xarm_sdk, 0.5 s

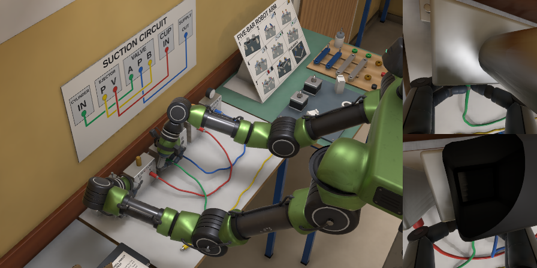R 695 48 44, 6 -16 -99, -6 -99 15, 4, tips 0 -10 126, 12 12 132, -12 11 130. L 695 270 43, 6 -26 -96, 4 -96 26, 4, tips 0 10 126, 12 -13 132, -12 -11 130. Base. Camera -97 996 1384, 41 -59 -70, -82 -57 0
right.set_servo_cartesian([694.9, 48.3, 44.0, 171.1, -3.9, -2.6])
right.set_gripper_position(29)
right.move_thumb(0.0, -9.9, 126.0)
right.move_index(11.5, 12.1, 131.9)
right.move_middle(-11.5, 11.1, 130.3)
left.set_servo_cartesian([695.3, 270.5, 43.4, 164.9, -2.6, 3.3])
left.set_gripper_position(29)
left.move_thumb(0.0, 9.8, 125.6)
left.move_index(11.5, -12.5, 132.0)
left.move_middle(-11.5, -10.9, 129.9)
base.move(0.0, 0.0, 0.0)

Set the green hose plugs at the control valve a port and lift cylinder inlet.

right.set_servo_cartesian([697.5, 48.3, 43.9, 171.2, -3.9, -2.7])
right.set_gripper_position(138)
right.move_thumb(0.0, -19.9, 130.3)
right.move_index(11.5, 17.6, 130.3)
right.move_middle(-11.5, 17.6, 130.8)
left.set_servo_cartesian([696.9, 270.1, 43.4, 164.9, -2.6, 3.2])
left.set_gripper_position(142)
left.move_thumb(0.0, 20.3, 130.4)
left.move_index(11.5, -18.0, 130.9)
left.move_middle(-11.5, -17.7, 131.1)
